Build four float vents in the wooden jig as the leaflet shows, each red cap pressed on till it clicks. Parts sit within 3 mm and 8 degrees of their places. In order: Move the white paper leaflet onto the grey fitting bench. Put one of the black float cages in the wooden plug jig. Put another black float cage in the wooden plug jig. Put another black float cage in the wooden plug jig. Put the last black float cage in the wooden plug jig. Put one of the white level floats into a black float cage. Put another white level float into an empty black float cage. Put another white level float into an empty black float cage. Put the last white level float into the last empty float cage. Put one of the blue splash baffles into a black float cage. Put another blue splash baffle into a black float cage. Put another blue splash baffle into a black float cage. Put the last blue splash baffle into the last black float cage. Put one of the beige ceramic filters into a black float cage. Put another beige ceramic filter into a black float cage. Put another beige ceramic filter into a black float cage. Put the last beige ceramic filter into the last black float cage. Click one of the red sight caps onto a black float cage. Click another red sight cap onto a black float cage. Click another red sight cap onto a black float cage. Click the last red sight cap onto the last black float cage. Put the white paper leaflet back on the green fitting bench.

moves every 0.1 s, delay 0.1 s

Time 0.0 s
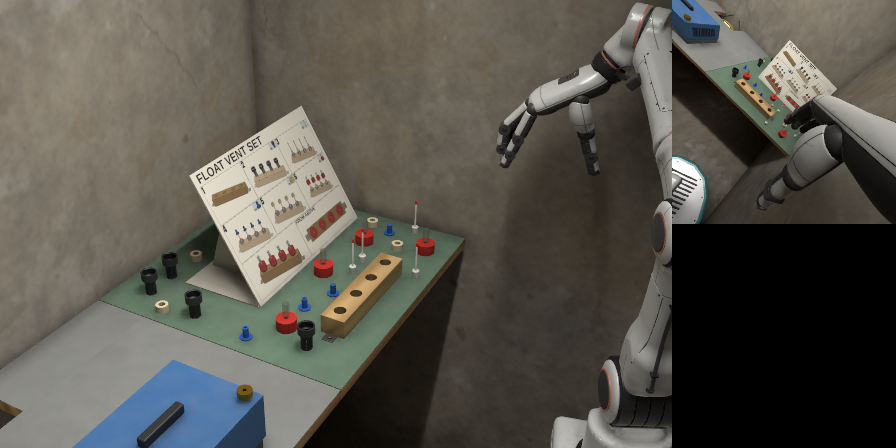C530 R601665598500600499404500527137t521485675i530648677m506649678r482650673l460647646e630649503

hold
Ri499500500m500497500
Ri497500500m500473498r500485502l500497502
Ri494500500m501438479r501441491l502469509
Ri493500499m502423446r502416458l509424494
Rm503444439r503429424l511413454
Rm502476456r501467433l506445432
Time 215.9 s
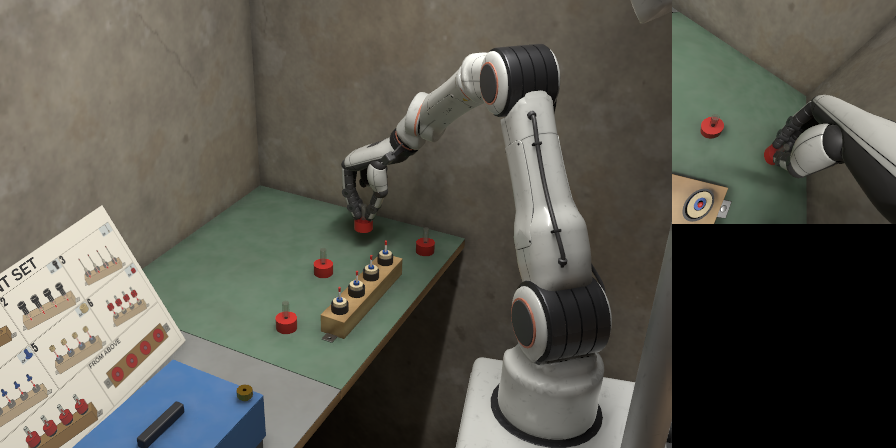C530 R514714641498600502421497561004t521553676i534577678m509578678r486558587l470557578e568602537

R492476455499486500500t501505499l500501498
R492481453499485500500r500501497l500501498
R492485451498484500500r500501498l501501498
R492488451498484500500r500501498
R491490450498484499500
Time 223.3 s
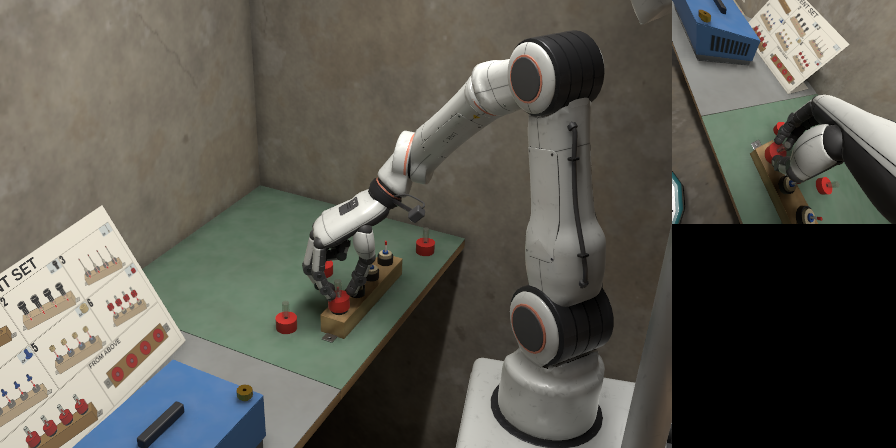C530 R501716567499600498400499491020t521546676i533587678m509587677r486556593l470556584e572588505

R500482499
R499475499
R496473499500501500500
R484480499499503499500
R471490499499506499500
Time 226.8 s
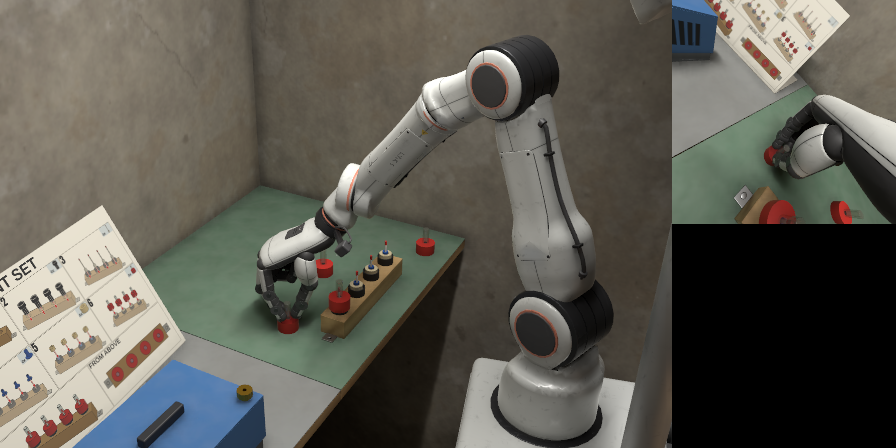C530 R475727566499600499401499515004t521551677i534576678m509578678r486557593l470555584e559592512

R501491500t501505499i500498499m500498499r500500496
R501481501r500500496l500500496
R503469505r500501497l500501497
R506462510i499497499r499501497
R512460518r499501498l500501498
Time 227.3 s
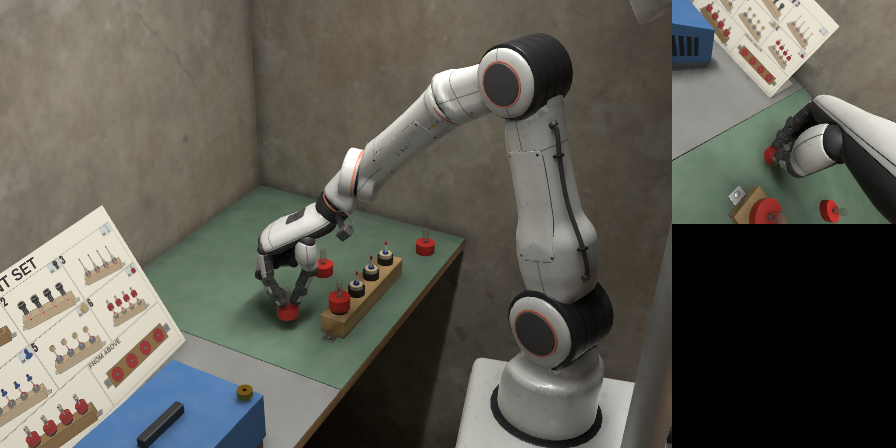C530 R476716568498600500401498515003t522553676i534576678m509578678r486557587l470557578e565589507

R519463524t500505499m499497499r499501498
R526469526r500501498l500500498
R532476525499500499500t501506498r500501497
R539481520m500497499r500502498l501500498
R543487513i499497499r500502498
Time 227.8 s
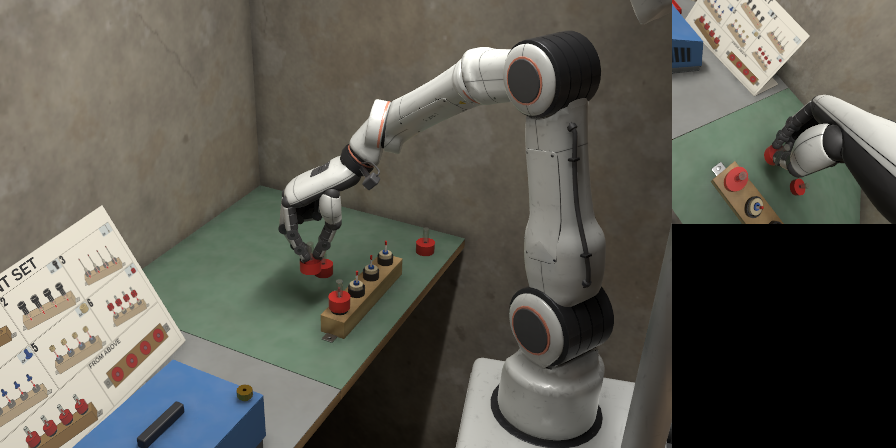C530 R489701580498600499401498515002t521553676i534576678m508578678r486558584l469557576e571588504

R544494505
R541501499
R528507497
R516511497
R506509498
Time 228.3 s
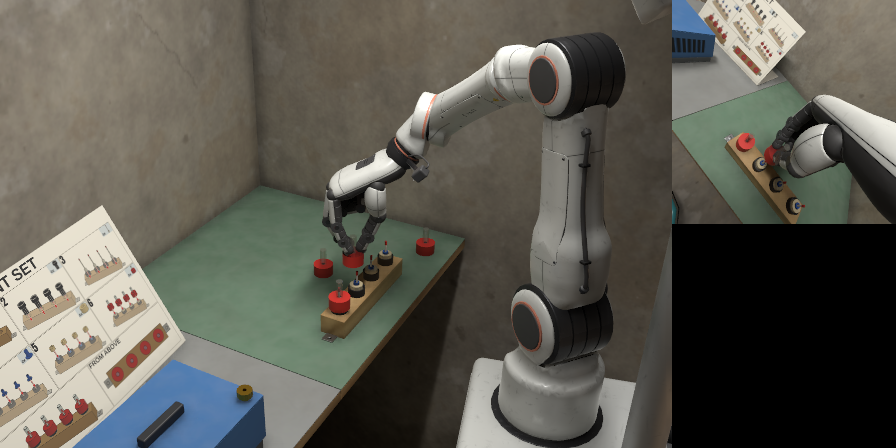C530 R509701581498600499401498515002t522553676i534576678m509578678r486560583l470558575e577586499

hold
hold
R501499499500500499500
hold
R500499500
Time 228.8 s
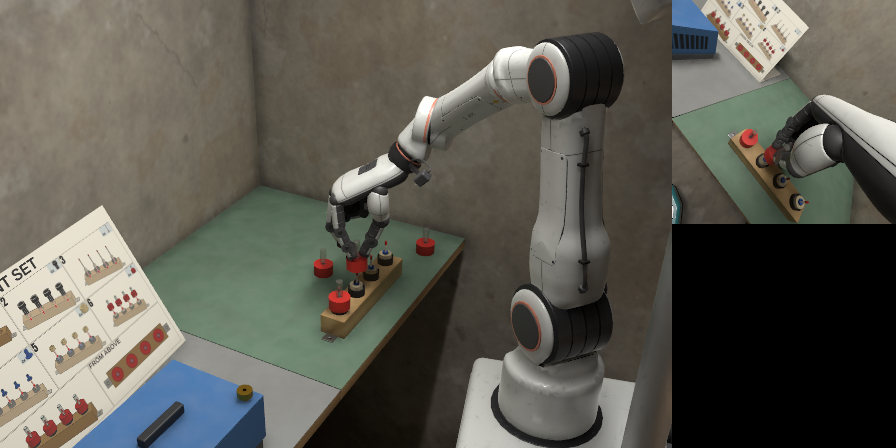C530 R509702581499600499401499515002t522553676i534576678m509578678r486560583l470558575e576586499

hold
hold
hold
R500501499500500501500
R501503499501500502500
R501504499
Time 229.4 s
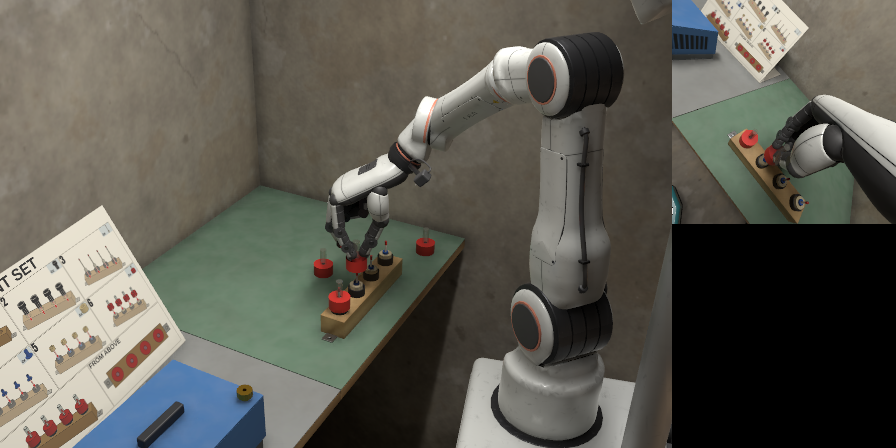C530 R509703581498600499401498515002t522553676i534576678m509578678r486560583l470558575e576586499

R501505499
R501506499
R501505499
R500504500
R500505500
